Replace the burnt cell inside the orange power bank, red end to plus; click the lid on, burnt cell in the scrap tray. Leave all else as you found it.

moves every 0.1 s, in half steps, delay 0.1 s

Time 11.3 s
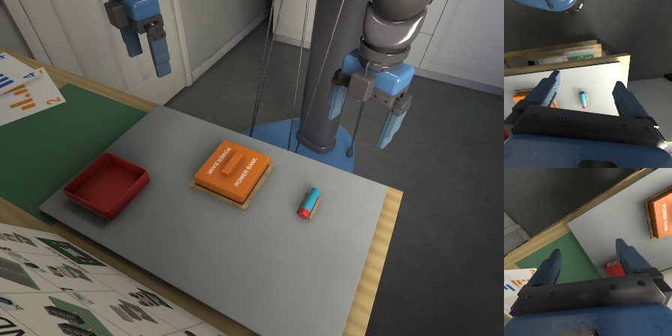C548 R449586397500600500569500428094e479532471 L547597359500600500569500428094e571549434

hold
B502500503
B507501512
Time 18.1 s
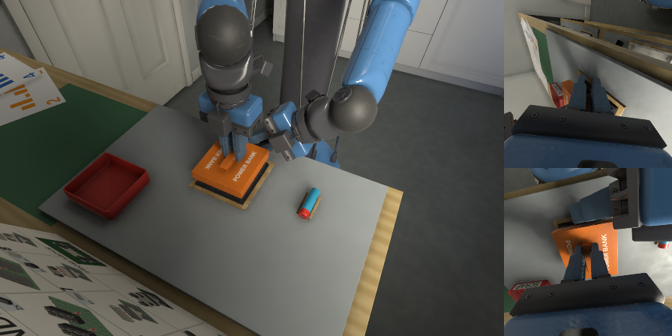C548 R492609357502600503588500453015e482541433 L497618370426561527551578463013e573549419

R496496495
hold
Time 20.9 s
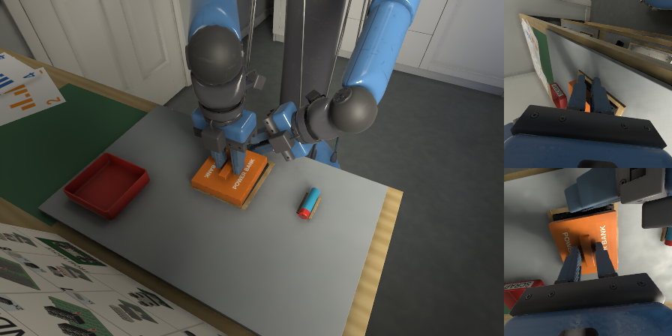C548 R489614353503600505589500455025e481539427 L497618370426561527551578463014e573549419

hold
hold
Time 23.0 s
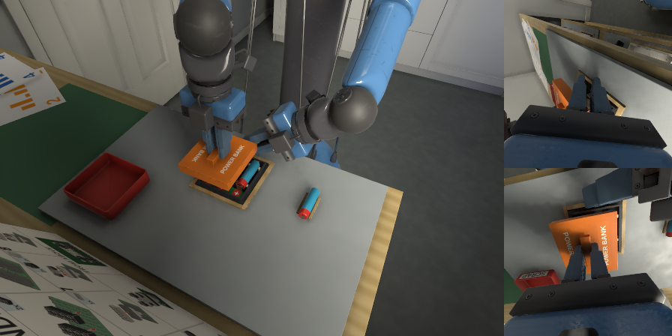C548 R482607357500600500589500454015e480542435 L497618370426561528551578464014e573549419

R418500548
R421504547
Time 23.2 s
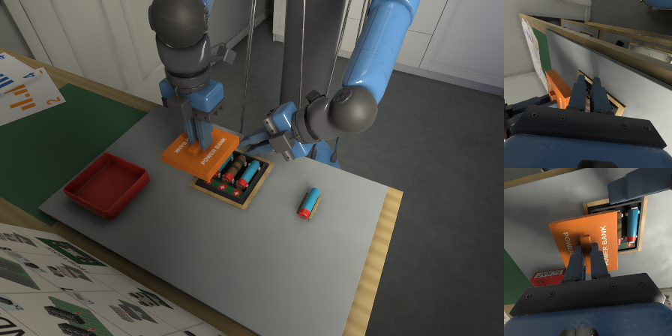C548 R473607362500600500588500453015e477544440 L497618370426561527551578463014e573549419

R428510547
R438516540
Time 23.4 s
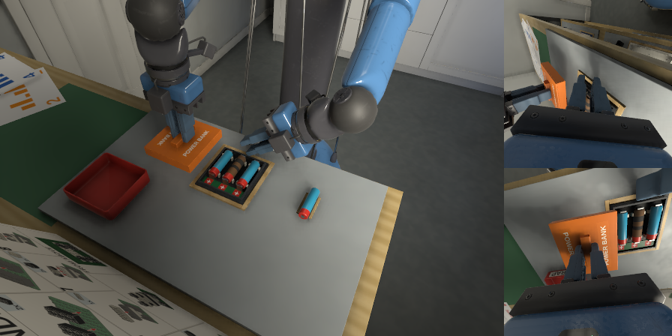C548 R465607368500600500588500453015e475546445 L497618370426561527551578463014e573549419

R461530524
R484542509
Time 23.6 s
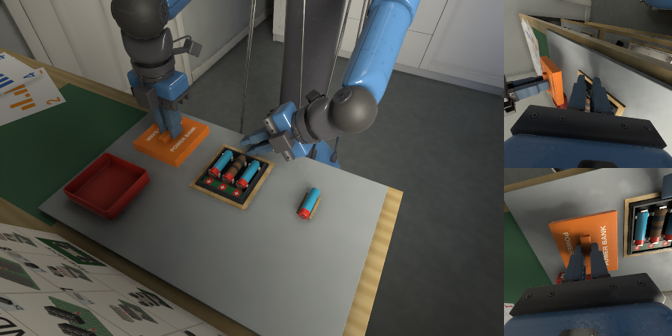C548 R458609372500600500588500453015e474547449 L497618370426561527551578463014e573549419

R496538502500500500500
R498524499
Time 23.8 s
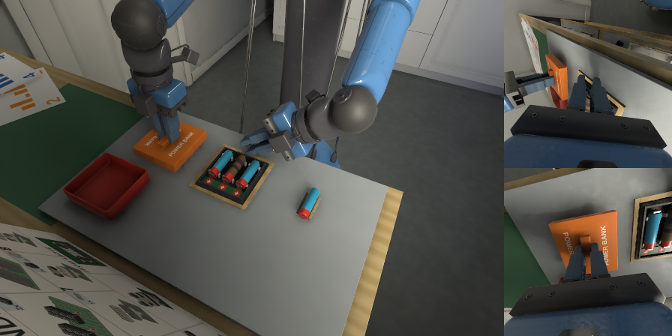C548 R458614373500600501588500453015e473547450 L497618370426561527551578463014e573549419

R501512498
R501504498500500500513
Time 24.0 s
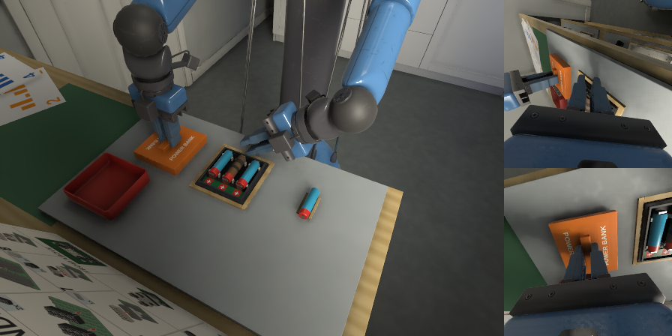C548 R457617373500600501588500453015e473547450 L497618370426561527551578463014e573549419

hold
hold
hold
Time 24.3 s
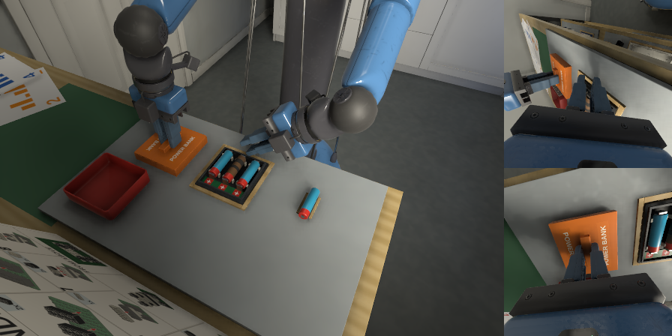C548 R458617373500600501588500453015e473547449 L497618370426561527551578463014e573549419

hold
hold
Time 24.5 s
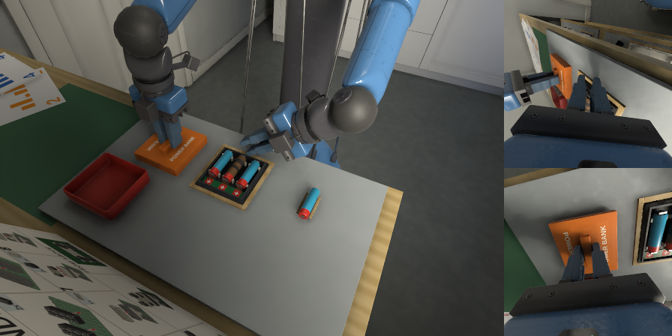C548 R458617372500600501588500453026e473547449 L497618370426561527551578463014e573549419

hold
hold
R505478496 L496502492
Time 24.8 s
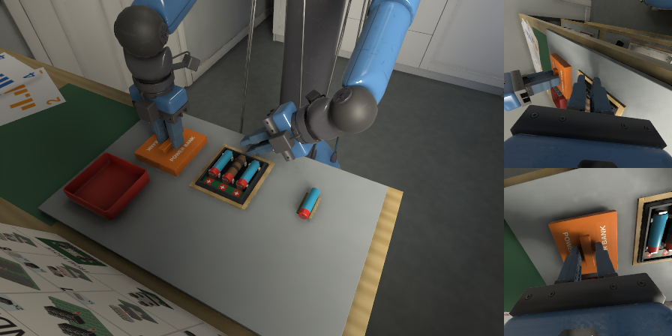C548 R458617372500600500588500453028e473547449 L497618370426561527551578463014e573549419

R516458491500500500493 L494502488
R542470478 L493504485
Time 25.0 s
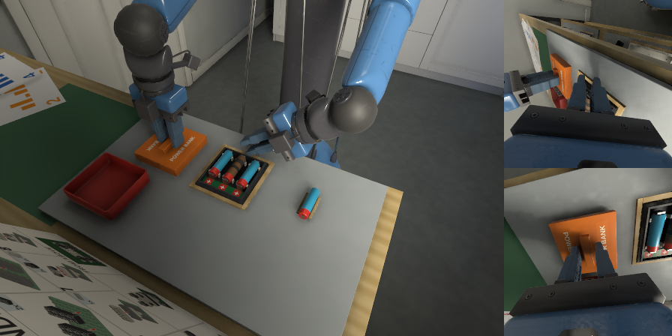C548 R458615372500600500588500453028e474547450 L497618370426561528551578464014e573549419

R568494465
R581504457 L492506487
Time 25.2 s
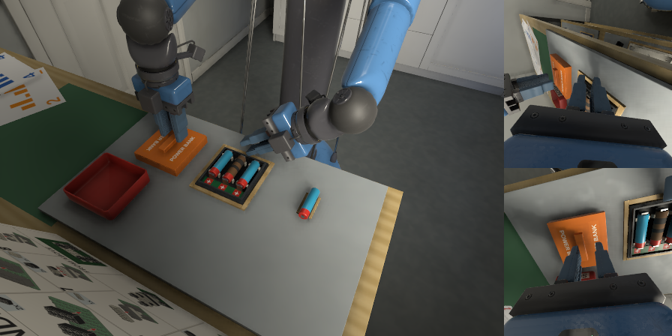C548 R463611370500600500588500453028e474547449 L497618370426561528551578464013e572549418

R581506454
R580506456
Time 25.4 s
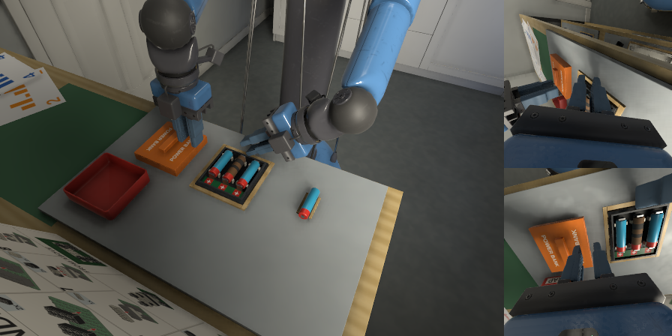C548 R472611366500600500588501453021e476546445 L497618370426561528551578464013e572549418

R576506460
R562504467498500499500
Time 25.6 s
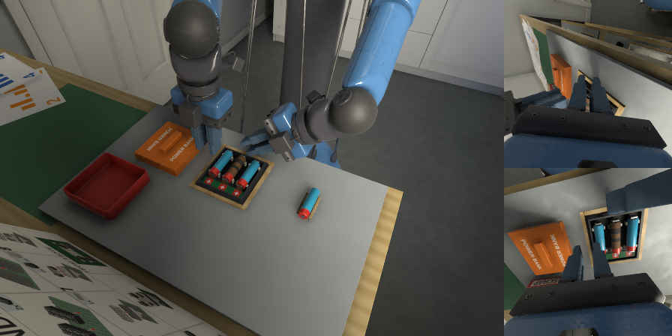C548 R481611361500600500588501453021e478544440 L497618370426561529551578464013e572549418

R543502474
R521502483
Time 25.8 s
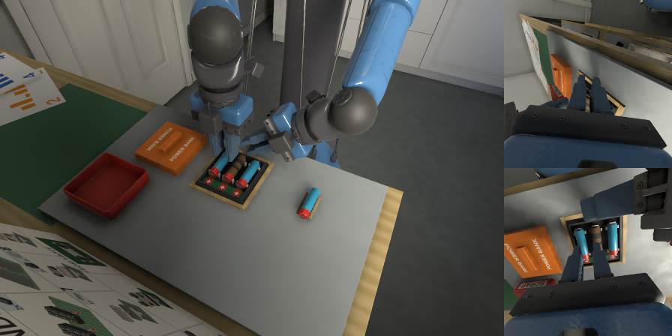C548 R488612358499600500588501453021e481543436 L497618370426561529551578464013e572549418

L492506487
hold
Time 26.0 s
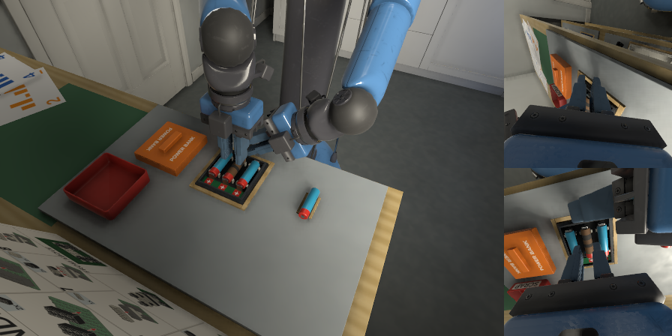C548 R491612356499600500588500453021e482542434 L497618370426561529551578464013e572549418

R497502498
hold
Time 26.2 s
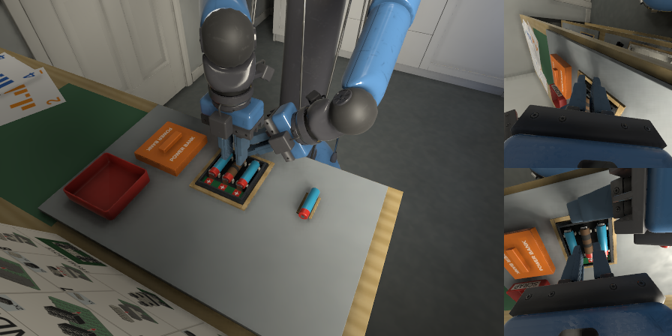C548 R491612356500600500588500453021e482542434 L497618370426561529551578464013e572549418

hold
hold
R496504495
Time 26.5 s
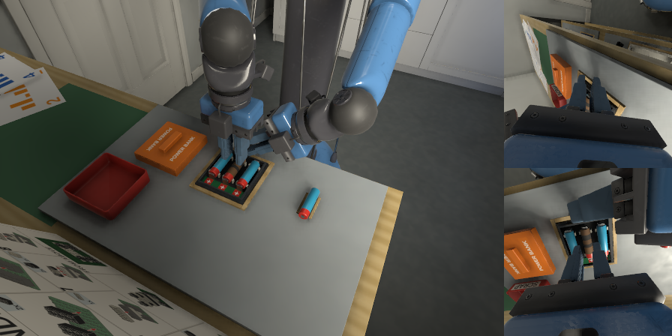C548 R491612356500600500588500453021e482542434 L497618370426561529551578464013e572549418

hold
hold
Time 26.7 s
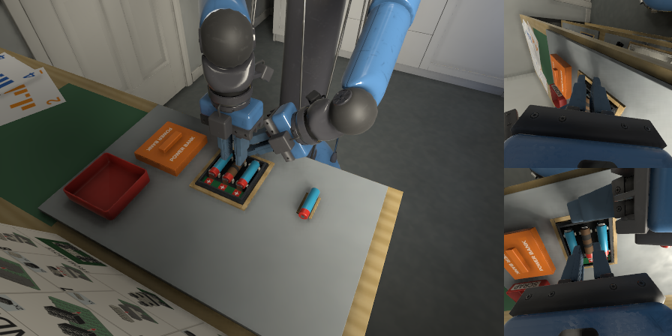C548 R491612356500600500588500453021e482542434 L497618370426561529551578464013e572549418

hold
R498518496
R498532496
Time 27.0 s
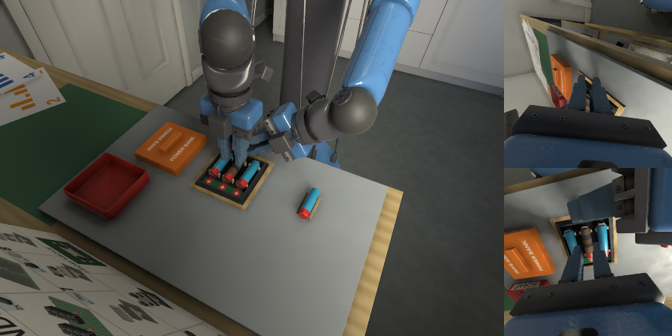C548 R491612356500600500588500453021e482542434 L497618370426561529551578464013e572549418

R498530496
R498524496
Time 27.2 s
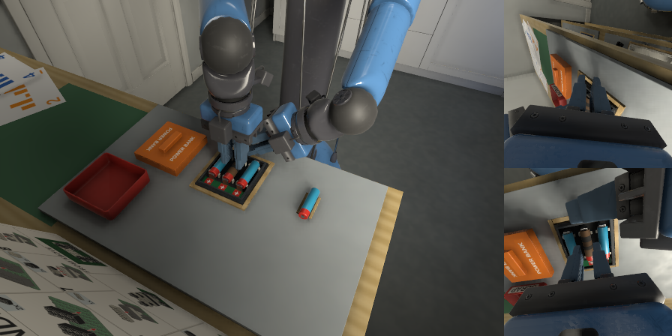C548 R491615356500600500588500453021e482542433 L497618370426561529551578464013e572549418

R498522496500498500500
R497522498
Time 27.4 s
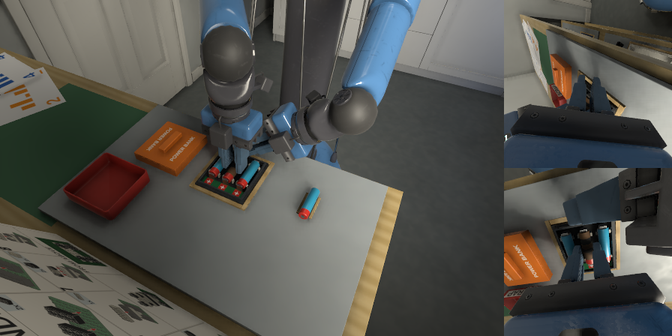C548 R491618356500600500588500453021e482541433 L497618370426561529551578464013e572549418

hold
R498504496
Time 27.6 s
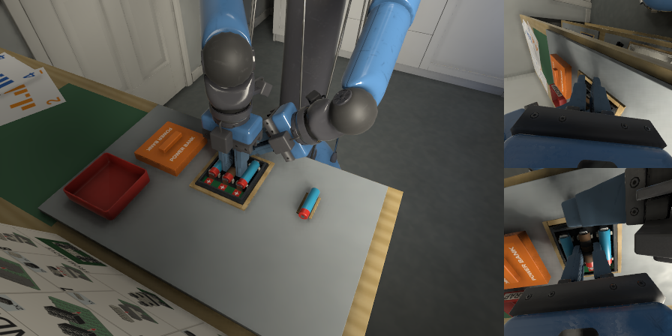C548 R491620356500600500588500453021e482541432 L497618370426561529551578464013e572549418

R498502496500500500479
hold
hold
